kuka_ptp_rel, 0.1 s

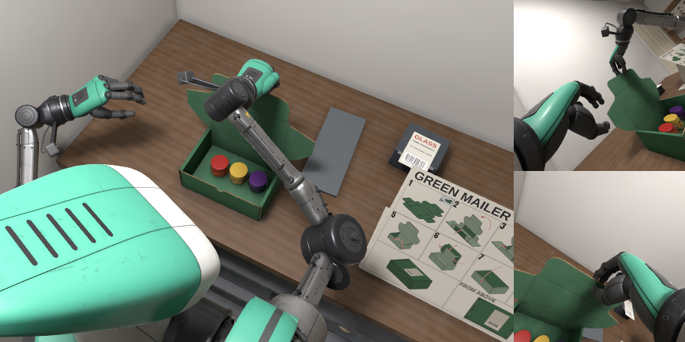R joints 76 9 -58 97 16 -96 58, 573 54 295, 34 1 -94, 94 1 34, 7, tips 15 33 124, 24 55 126, 6 54 126, -10 40 66, -22 39 59. L joints 1 18 37 117 102 -71 -57, 446 298 230, 60 -57 -56, -40 39 -83, 37, tips 15 -21 124, 24 -73 125, 6 -72 125, -10 -40 66, -22 -39 60. Torso joints 271. Base. Camera -80 -235 1124, 48 20 -85, 45 -89 5

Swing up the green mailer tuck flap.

R: PTP_REL {A1 -0.10, A2 0.03, A3 -0.06, A4 0.03, A5 -0.08, A6 0.07, A7 0.05}
R: GRIP(0.0)
R: SET_thumb({thumb_x 0.0, thumb_y 1.1, thumb_z 1.0})
L: GRIP(36.7)
